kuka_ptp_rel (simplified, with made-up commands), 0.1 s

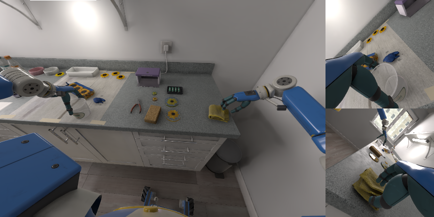R joints 49 55 -32 68 120 -86 -77, 602 -243 46, -1 30 -95, -2 95 30, 39, tips 15 20 124, 21 74 125, 4 74 125. L joints 62 124 -81 116 84 -35 37, 442 541 77, 0 0 -100, -95 -31 0, 96, tips 15 12 123, 21 -106 124, 4 -106 125. Torso joints 569. Base. Head 12 45. Camera 133 17 461, 69 15 -71, 21 -98 0

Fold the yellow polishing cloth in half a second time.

R: PTP_REL {A1 1.20, A2 0.67, A3 -1.32, A4 2.14, A5 -1.84, A6 0.55, A7 2.31}
R: GRIP(39.5)
L: PTP_REL {A1 -0.02, A2 -0.05, A3 -0.03, A4 -0.04, A5 -0.02, A6 0.04, A7 0.00}
